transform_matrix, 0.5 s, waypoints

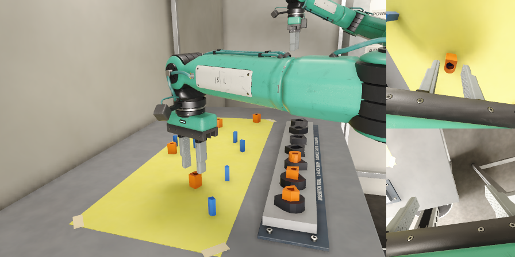R 480 -344 267, 0 0 -100, 0 -100 0, 110. L 582 470 55, 0 0 -100, 94 -33 0, 36. Base. Camera 309 1012 326, 43 -86 -29, -90 -43 -5
right matrix: 1.000 0.000 -0.002 0.480 0.000 -1.000 -0.001 -0.344 -0.002 0.001 -1.000 0.267; gripper: 0.110
left matrix: 0.333 0.943 -0.002 0.582 0.943 -0.333 -0.002 0.470 -0.003 -0.002 -1.000 0.055; gripper: 0.036
base: 0.000 0.000 0.000

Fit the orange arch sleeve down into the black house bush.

right matrix: 1.000 0.000 -0.003 0.480 0.000 -1.000 -0.002 -0.344 -0.003 0.002 -1.000 0.267
left matrix: 0.342 0.940 -0.001 0.582 0.940 -0.342 -0.001 0.470 -0.001 0.000 -1.000 0.031
